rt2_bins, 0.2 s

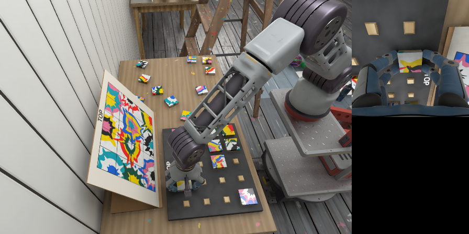R 848 277 31, 1 0 -100, 100 0 1, 50, tips 18 -33 146, 18 32 147, -18 33 146, -18 -33 146. Camera 896 555 746, -5 -62 -78, -100 9 -1

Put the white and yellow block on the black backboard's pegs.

0 128 127 138 128 128 128 134 128 125 128 128 133 128 128 132 128 128 123 128
